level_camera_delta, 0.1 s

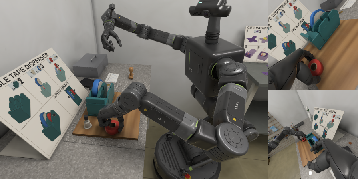R -95 264 854, 63 58 -51, -72 20 -67, 35, tips 15 22 125, 24 72 126, 6 72 125, -10 40 66, -21 39 60. L -87 481 477, -1 100 0, 90 1 -44, 56, tips 15 -10 125, 23 -82 126, 6 -80 126, -10 -40 66, -21 -40 59. Base. Camera 513, 0 53 85, 100 -1 0

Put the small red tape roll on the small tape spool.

R500500500t500500500i500500500m500500500r500500500l500500500 L500500500500500500486t500498500i500502500m500502499r500500500l501500499 B500500500
